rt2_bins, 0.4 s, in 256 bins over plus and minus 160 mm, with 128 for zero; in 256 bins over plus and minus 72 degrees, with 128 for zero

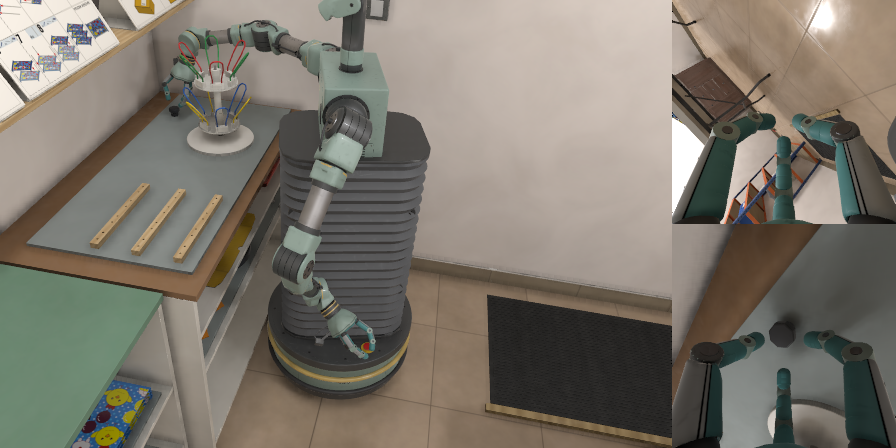R 619 -536 837, 31 9 -95, -95 3 -31, 52, tips 0 -34 147, 30 17 147, -29 17 146. L -37 383 451, -64 50 -58, 44 -39 -81, 24, tips 0 20 146, 17 -10 147, -17 -10 146. Base. Camera 198 1503 1781, -8 -80 -60, -100 7 5

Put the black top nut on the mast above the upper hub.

0 128 128 128 128 128 128 162 128 128 128 128 128 128 128 128 128 104 134 101 127 131 123 212 128 128 128 128 128 128 128 128 128 128 128 128
